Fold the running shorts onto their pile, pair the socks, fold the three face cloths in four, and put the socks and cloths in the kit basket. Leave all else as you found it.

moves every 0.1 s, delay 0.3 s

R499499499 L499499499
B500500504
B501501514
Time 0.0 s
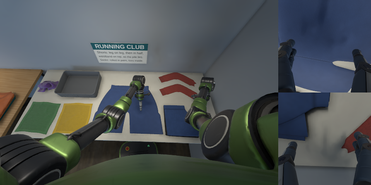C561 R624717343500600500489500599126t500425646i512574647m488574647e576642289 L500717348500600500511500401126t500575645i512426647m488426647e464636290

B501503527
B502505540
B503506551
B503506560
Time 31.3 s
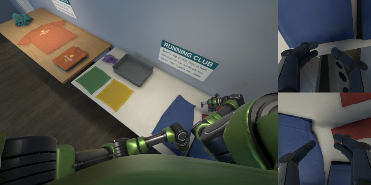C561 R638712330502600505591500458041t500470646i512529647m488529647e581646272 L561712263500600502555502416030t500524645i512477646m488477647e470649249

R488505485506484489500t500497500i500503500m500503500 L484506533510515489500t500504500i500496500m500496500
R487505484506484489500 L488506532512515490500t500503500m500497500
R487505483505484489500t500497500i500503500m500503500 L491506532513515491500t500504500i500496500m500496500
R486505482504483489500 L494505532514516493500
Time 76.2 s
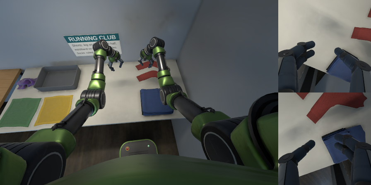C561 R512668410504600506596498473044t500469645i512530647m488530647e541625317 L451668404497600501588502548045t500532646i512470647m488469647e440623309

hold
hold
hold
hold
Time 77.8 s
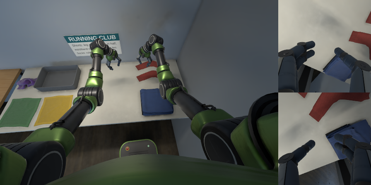C561 R509668413501600500594500466044t500469645i512530647m488530647e540620321 L448668407500600500585500553045t500532646i512470647m488469647e438620311

B531480489
B537476487
B541473485
R501499498500500501500 B543470484
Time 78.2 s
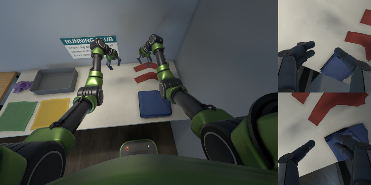C560 R510667415501600501594499466044t500469645i512530647m488530647e540620322 L449668408501600500585499553045t500532646i512470647m488469647e438620311

B544470483
L501497496 B544470483
B543471483
B540473485
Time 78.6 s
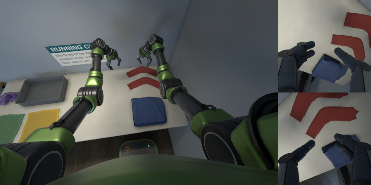C561 R510668413500600500594500466044t500469645i512530647m488530647e538620319 L449669407500600500585500553045t500532646i512470647m488469647e436620307

R500499498 B535477487
B529481489
B522485491
B515490494
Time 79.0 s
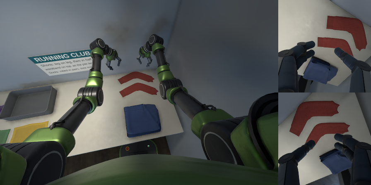C561 R509668413500600500594500466044t500469645i512530647m488530647e538621319 L448668406500600500585500553045t500532646i512470647m488469647e436620307

B507495498
hold
hold
hold
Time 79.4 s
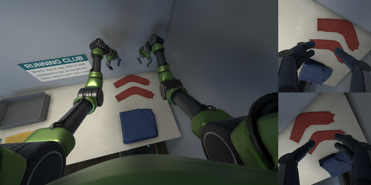C561 R509668412500600500594500466044t500469645i512530647m488530647e539621319 L448668406500600500585500553045t500532646i512470647m488469647e437621308

hold
hold
hold
hold
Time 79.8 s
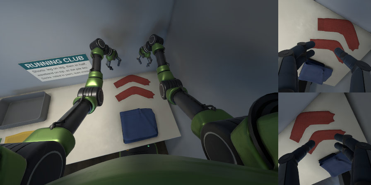C561 R510667413500600501594500466044t500469645i512530647m488530647e540621322 L449668407500600500585500553045t500532646i512470647m488469647e438621311

hold
hold
R500499498 L500499498
R500503499e500500503 L500503499e500500503
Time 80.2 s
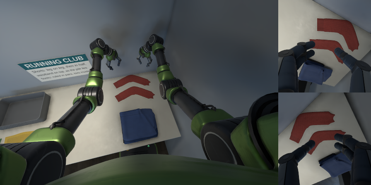C561 R509668413500600500594500466044t500469645i512530647m488530647e540620321 L448668406500600500585500553045t500532646i512470647m488469647e438620310

R500509499e500506503 L500509499e500505503
R500515499e500513503 L500515499e500513503
R500520499e500518503 L500520499e500518503
R500525499e500522503 L500525498e500522503
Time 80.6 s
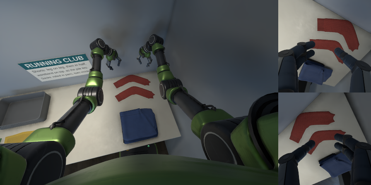C561 R510668413500600500594500466044t500469645i512530647m488530647e540621322 L449668407500600500585500553045t500532646i512470647m488469647e438620311

R500530498e500523502 L500530498e500523502
R500529498e500523502 L500529498e500522502
R500526498e500522502 L500526499e500521503
R501524499e500521503 L500524499e500521503
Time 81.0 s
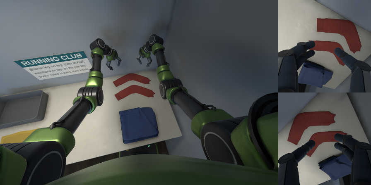C561 R509668413500600500594500466044t500469645i512530647m488530647e540619321 L448669407500600500585500553045t500532646i512470647m488469647e438619311

R501524499e500522503 L501524498e500522503
R501525499e500522503 L501525498e500522503
R500523498e500522503 L500524498e500522503
R500524498e499522503 L500524499e500521503
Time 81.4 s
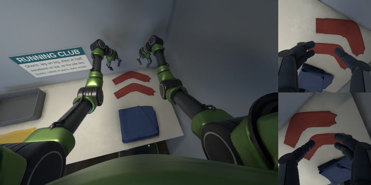C561 R510670413500600500594500466044t500469645i512530647m488530647e540620321 L448670407500600500585500553045t500532646i512470647m488469647e438619311

R500523498e499522503 L500523499e500521503
R500524499e499522503 L500523499e500522503
R500524499e500522503 L500524498e500523503
R500524499e500522503 L500524498e500523502
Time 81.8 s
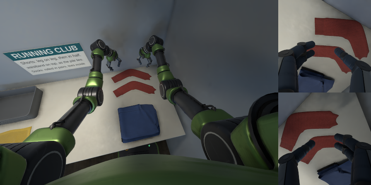C561 R510670413500600500594500466044t500469645i512530647m488530647e540621321 L448670407500600500585500553045t500532646i512470647m488469647e438620311

R500523498e500522502 L500524498e500522502
R500523498e500521502 L500523499e500521503
R500523498e500521502 L500523499e500521503
R500523499e500521503 L500522499e500521503
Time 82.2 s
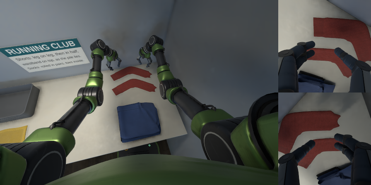C561 R509670413500600500594500466044t500469645i512530647m488530647e540619321 L448670407500600500585500553045t500532646i512470647m488469647e438619311

R500523499e500522503 L500523499e500522503
R500523499e500522503 L500523499e500523503
R500521499e500523503 L500521498e500523503
R500516499e500520503 L500516498e500520503
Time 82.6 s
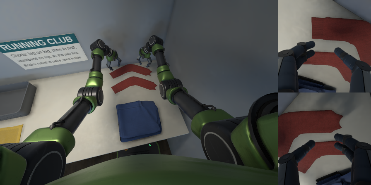C561 R509670413500600500594500466044t500469645i512530647m488530647e540620321 L448670407500600500585500553045t500532646i512470647m488469647e438619311

R500509499e500512503 L501510498e500512503
hold
hold
R501500498
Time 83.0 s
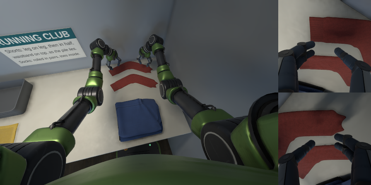C561 R509668413500600500594500466044t500469645i512530647m488530647e540620322 L448668407500600500585500553045t500532646i512470647m488469647e438619311

L500500499
hold
hold
R500504500 L499503500
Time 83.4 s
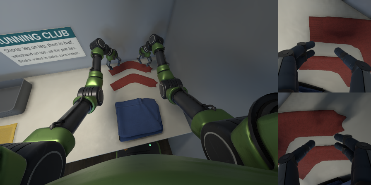C561 R509667413500600500594500466044t500469645i512530647m488530647e540620322 L449668407500600500585500553045t500532646i512470647m488469647e438620311

R501508502 L497507501
R502513504 L496512502
R503516506 L495515503
R502519506 L495518503
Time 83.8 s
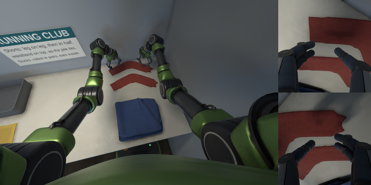C561 R510668413500600500594500466044t500469645i512530647m488530647e540620322 L448669407500600500585500553045t500532646i512470647m488469647e438620311

R502520505500501500500 L496519503m500501500
R501520504 L497520502
R501520503 L498519502
R500519502 L498518501
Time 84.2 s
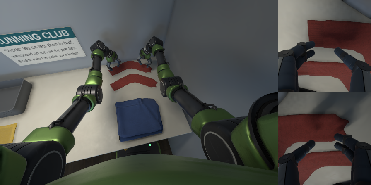C561 R510675416500600500594500466044t500469645i512530647m488530647e540618324 L447675409500600500585500553045t500532646i512470647m488469647e437619312

R500516501 L499516500
R500513499 L500513499
R500509499 L500509499
R500505498 L500505499
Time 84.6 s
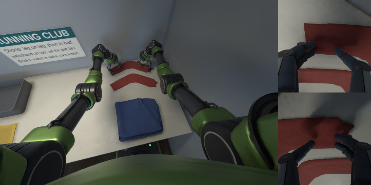C561 R510682418500600500594500466044t500469645i512530647m488530647e540615326 L446682410500600500585500553044t500532646i512470647m488470647e436616314

hold
hold
hold
Lt500499500m500501500
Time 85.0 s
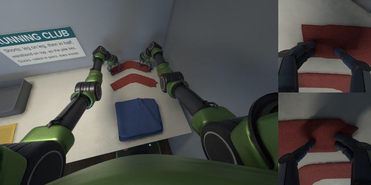C561 R510685418500600500594500466044t500469645i512530647m488530647e540613327 L446685410500600500585500553044t500532646i512470647m488470647e436615315

Rt500507498i500495499m500494499 Lt500493498i500505499m500506499
Rt500514496i500489498m500489498 Lt500486497i500510498m500511498
Rt500519494i500485496m500485496 Lt500483495i500513497m500513497
Rt500517494i500485496m500486496 Lt500485496i500513497m500512497
Rt500509498i500491498m500491498 Lt500493499i500508499
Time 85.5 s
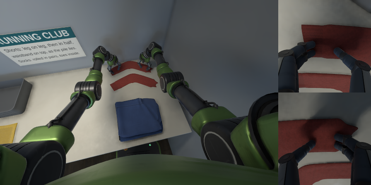C561 R510685418500600500594500466042t500470645i512529646m488529646e540613328 L446685410500600500585500553042t500530645i512471646m488471647e436614316

Rt500502501i500497500m500497500 Lt500499501i500503500m500503500
Rt500496503i500502502m500502502 Lt500504502i500498501m500499501
Rt500490504i500507503m500507503 Lt500508503i500494502m500494502
Rt500487504i500509503m500509503 Lt500510503i500492502m500492502
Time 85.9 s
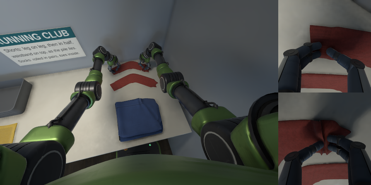C561 R510686418500600500594500466006t500490639i512513642m488513643e540613327 L446686410500600500585500553010t500512641i512485644m488486643e436615315

Ri500508502m500508502 Lt500508502i500493502m500492502
Rt500493503i500506502m500506502 Lt500506502
Rt500498501i500502501m500502501 Lt500502501i500498501m500498501
Rt500505498i500496499m500496499 L500500498t500495499i500503500m500503500
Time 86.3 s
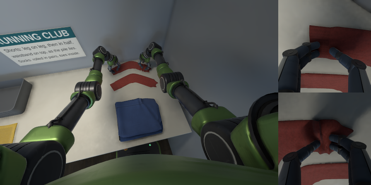C561 R510686418500600500594500466019t500482643i512518645m488518645e540613327 L446685410500600500585500553021t500519644i512481645m488482645e436615315

Rt500513495i500490497m500490497 Lt500488496i500508498m500508498
Rt500516494i500487496m500487496 Lt500485495i500511497m500511497
Rt500511497i500491498 Lt500491497i500508498m500508498
Rt500510497i500491498m500491498 Lt500494499i500506499m500506499
Rt500503500i500496500m500496500 Lt500499501i500502500m500502500
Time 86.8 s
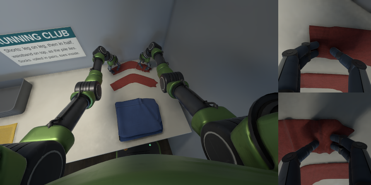C561 R510686418500600500594500466020t500481643i512519645m488518645e540613327 L446685410500600500585500553021t500519644i512481646m488481646e436615315

Ri500497500 Lt500498500i500502500m500503500
Rt500498502i500500501m500500501 Lt500500501i500501501m500501501
Rt500500502i500499501m500499501 Lt500495498i500504499m500505499
Ri500500501 Lt500494498i500505499m500505499
